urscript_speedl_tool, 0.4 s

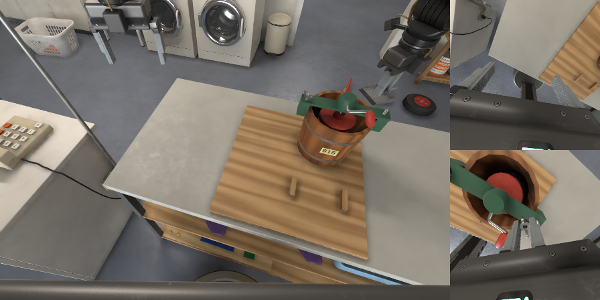R 428 394 485, -1 100 0, 89 0 46, 18. L -205 292 473, 0 100 0, 100 0 -1, 110. Camera 688, 0 81 58, 100 0 0

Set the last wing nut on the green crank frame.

speedl(in_tool([-0.072, 0.057, 0.031, 0.00, 0.00, 0.00]), a=5) # right
rq_move(255) # right
speedl(in_tool([0.000, 0.000, 0.000, 0.00, 0.00, 0.00]), a=5) # left
rq_move(0) # left
